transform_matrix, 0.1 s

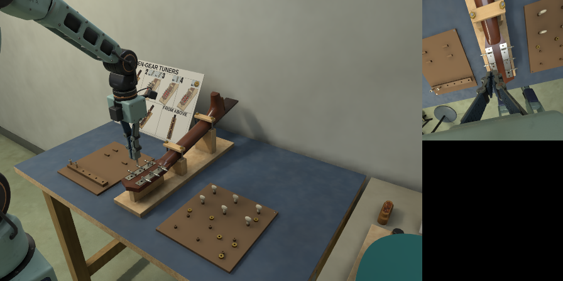R 463 149 149, 0 1 -100, 10 -99 -1, 2. Base. Camera -5 -602 672, 64 59 -50, 67 -74 -2
matrix: 0.995 0.104 0.005 0.463 0.104 -0.995 0.012 0.149 0.006 -0.012 -1.000 0.149; gripper: 0.002
base: 0.000 0.000 0.000

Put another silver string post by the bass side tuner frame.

matrix: 0.995 0.104 0.007 0.464 0.104 -0.995 0.006 0.145 0.007 -0.006 -1.000 0.137; gripper: 0.000
